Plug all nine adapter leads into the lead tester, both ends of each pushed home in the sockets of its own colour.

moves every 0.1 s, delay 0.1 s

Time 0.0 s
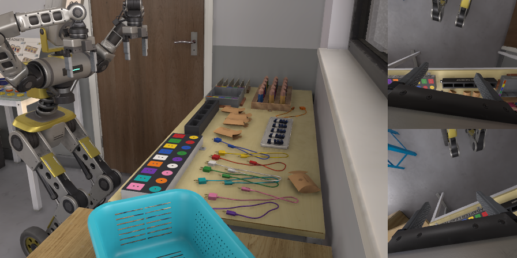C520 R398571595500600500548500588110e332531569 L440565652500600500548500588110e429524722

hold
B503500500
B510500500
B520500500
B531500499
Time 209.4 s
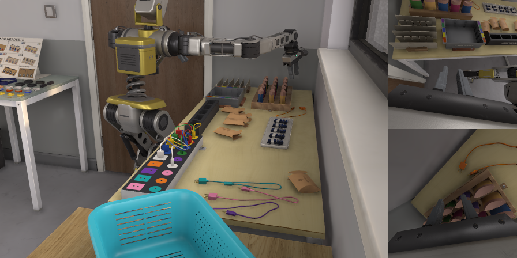C520 R631603729523596518430528435041e563558674 L489594799557574465447500415022e387562833

R512524478506534508500
R510527476506534508500
R507528478506533508500
R505528478506532508500
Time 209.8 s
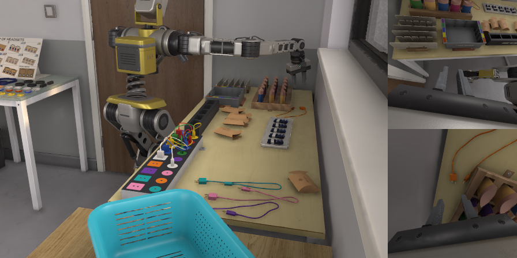C520 R636614719519597516405522480041e563559674 L489594799557574465447500415022e387562833

R503524482506527507500
R502520485505522506500
R501514489504515504500
R500509494502509502500
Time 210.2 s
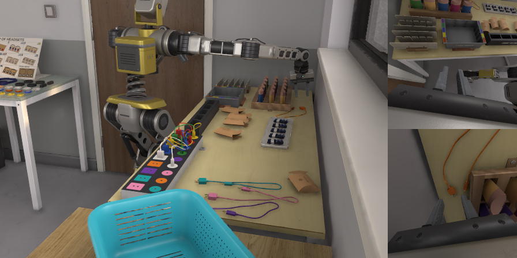C520 R637624712515597517402512519041e563560674 L489594799557574465447500415022e387562833

R500504497501504501500
R500501499
R500500500500500500500
hold
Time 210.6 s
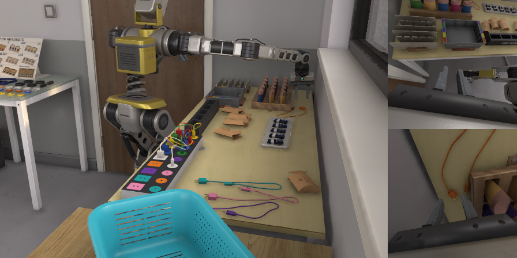C520 R637626711515597518404510524041e563561674 L489594799557574465447500415022e387562833

hold
hold
hold
R500499500
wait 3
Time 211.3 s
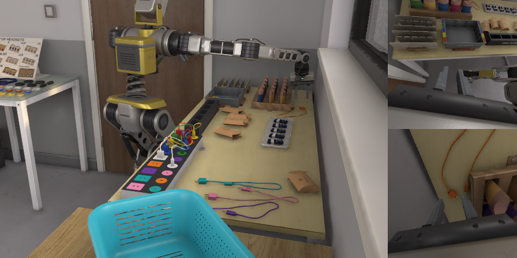C520 R637625711515597518404511524041e563561674 L489594799557574465447500415022e387562833

R501505503505499501500
R503511506510499501500
R505515508514499501500
R506516509516499501500
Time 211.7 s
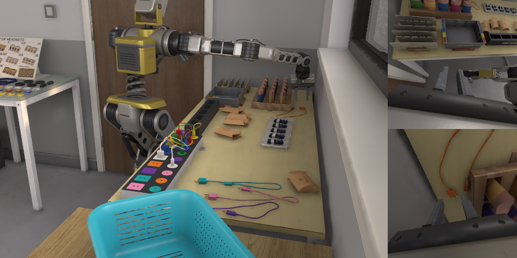C520 R638628712514595527403507524041e563561674 L489594799557574465447500415022e387562833

R506518509515499500500
R506518508513500498500
R504516506508500496500
R502514504503500494500
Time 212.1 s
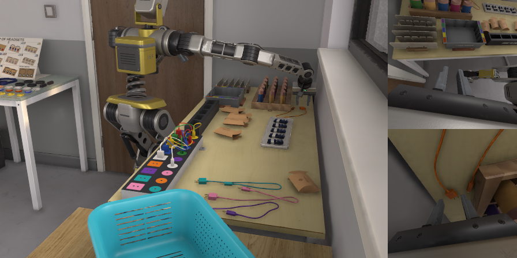C520 R640636716515587546403504524041e564566679 L489594799557574465447500415022e387562833

R501510503500500494500
R500506502499500496500
R500503501
hold
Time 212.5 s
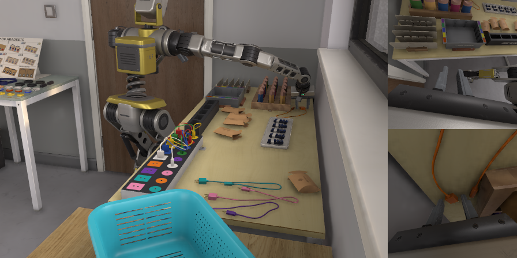C520 R641640717521586547403510524041e563567677 L489594799557574465447500415022e387562833

hold
R500501499500500500460
hold
hold
R500500500
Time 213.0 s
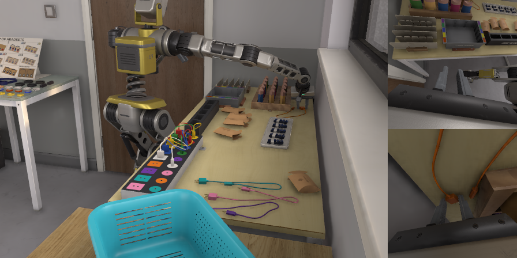C520 R641640717521586547403510524029e563567677 L489594799557574465447500415022e387562833

hold
hold
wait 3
R499499497500503500500
R497498494500506501500
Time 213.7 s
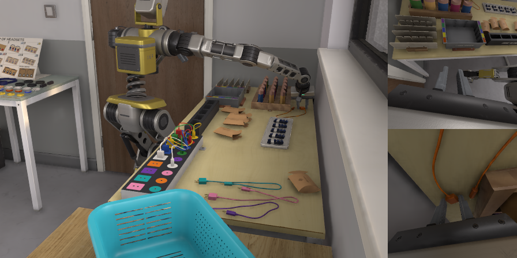C520 R641640717521586546404510524029e563567676 L489594799557574465447500415022e387562833

R495497489500510501500
R494498487501513502500
R493499484501515502500
R492500484501515502500
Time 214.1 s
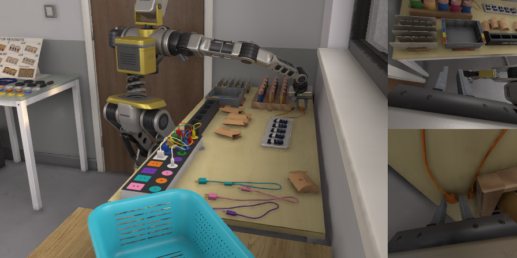C520 R639639712526586543409508540029e561563670 L489594799557574465447500415022e387562833

R493501486501513502500
R495503489501511502500
R497503492500508501500
R498502495500505500500
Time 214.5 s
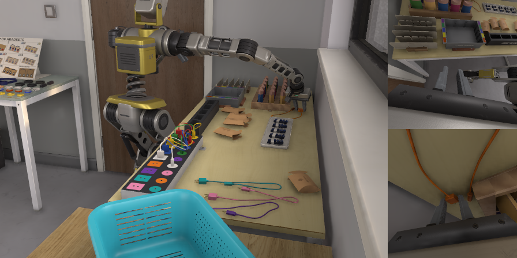C520 R636640706532586539417505556029e558559664 L489594799557574465447500415022e387562833

R498501497
R499501499500500500513
hold
hold
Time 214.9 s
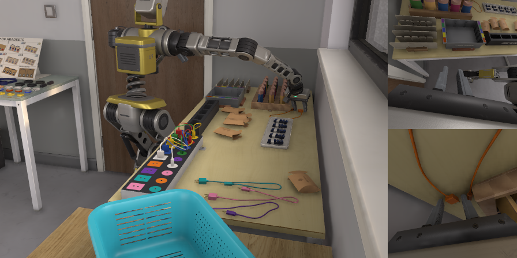C520 R635640705533586538419506559042e558558663 L489594799557574465447500415022e387562833

hold
hold
hold
R500500500500499500500
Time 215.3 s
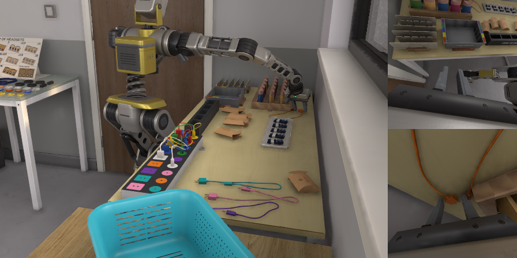C520 R635640705533586538419506558042e558558663 L489594799557574465447500415022e387562833

R500500499500494501500
R500501499500487501500
R501501500500484501500
R501501500501484501500
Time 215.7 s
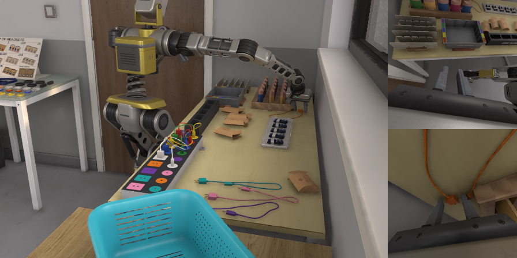C520 R635640705527587542412505548042e558559664 L489594799557574465447500415022e387562833

R500501499501484501500
R500501499500484500500
R500501499499490500500
hold
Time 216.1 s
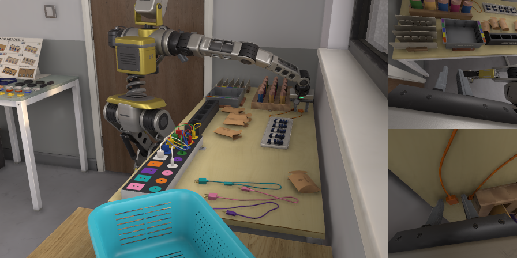C520 R636640705516586548404503527042e561563670 L489594799557574465447500415022e387562833

hold
hold
hold
R501501501500497499495
R501500503500494498500
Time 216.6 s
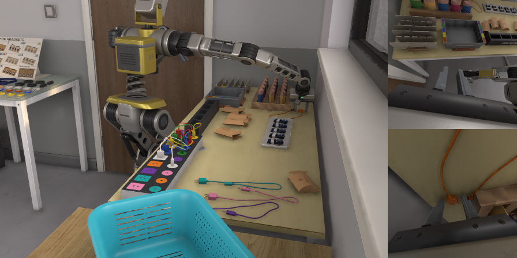C520 R636640705516587548403503525042e561564671 L489594799557574465447500415022e387562833

hold
hold
R501501502
hold
hold
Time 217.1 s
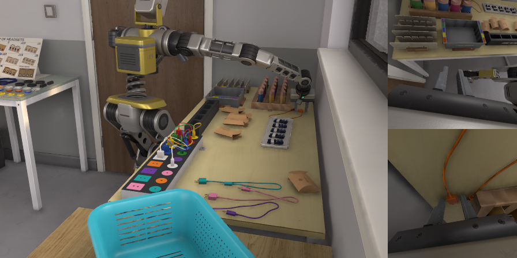C520 R636640706514586548402505521037e562565672 L489594799557574465447500415022e387562833

R500501501500500499463
hold
hold
hold
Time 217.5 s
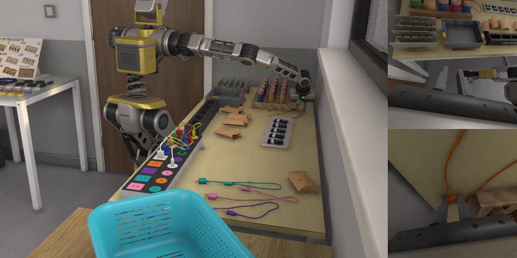C520 R636640706515586548402506521022e562564671 L489594799557574465447500415022e387562833

hold
hold
R500488501499499500500 L500500500500500500540
R500475501498498500500 L500500500500500500540
R498459502494494497500 L500500500500500500531
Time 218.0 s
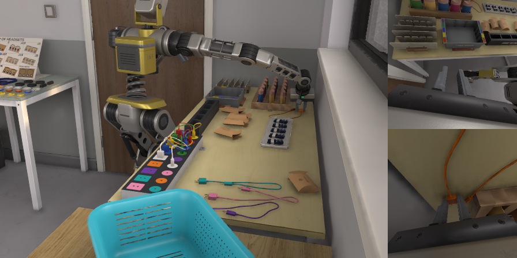C520 R636639706515587548402506520022e561564671 L489594799557574465447500415039e387562833

R496450505489488495500 L500500500
R495443506486485492500
R495441506484484490500
R496440506484483488500
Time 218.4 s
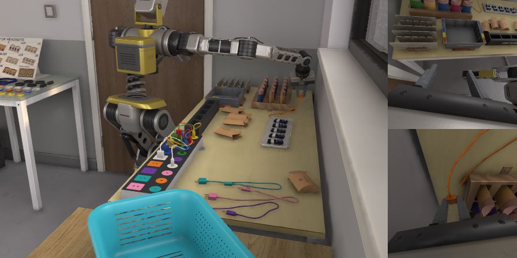C520 R634618708515591538401514504022e558557665 L489594799557574465447500415070e387562833

R497441507485483488500
R497441508486484487500
R497441508487484487500
R497441509487483487500
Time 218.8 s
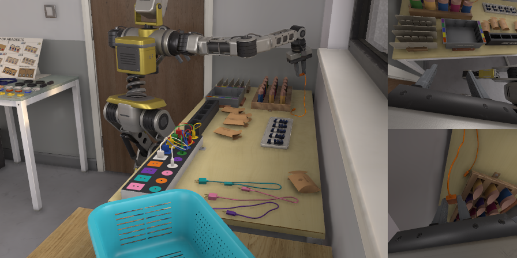C520 R632592711525595521408530475022e558555664 L489594799557574465447500415070e387562833

R497441509488482487500
R497442510489482487500
R497442511490482487500e509494522
R496442512490480486500e508490523
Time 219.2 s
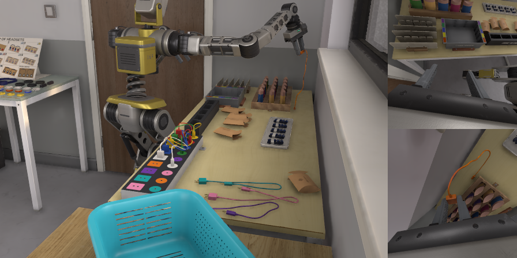C520 R631567715539591513425539447022e562555671 L489594799557574465447500415070e387562833

R495442512491478486500e507487522
R493443512491477486500
R492444513492475486500
R490448513492473487500
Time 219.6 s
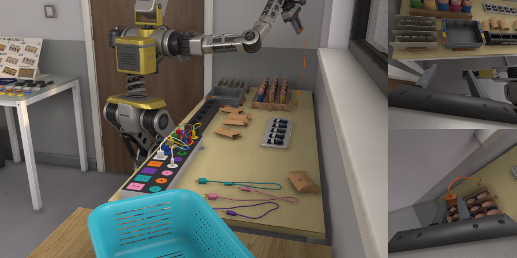C520 R629542720552584516454543422022e565550680 L489594799557574465447500415070e387562833

R489453514493472488500
R486459516494470488500
R483464519495469488500
R479471521495468489500
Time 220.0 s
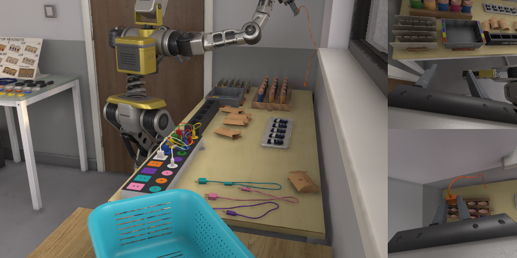C520 R624521726557576531498538408022e565543687 L489594799557574465447500415070e387562833

R475476524495466490500
R470482527496465491500e497491499
R465488529496465491500e497492495
R460493529497465492500e498496495 L502501501500500499500
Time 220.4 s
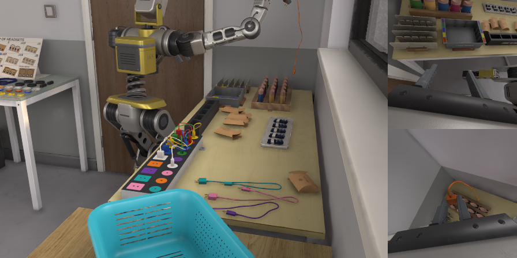C520 R613510736548571552548528417022e565538690 L489594799557574465447500415070e387562833

R455498532497466494500e499499499 L505502502499500499500
R452503532497468495500e501501502 L509503503498500498500
R450506532497470495500e501502503 L511504503498500497500
R449508532497472496500e501501504 L512504504498500497500
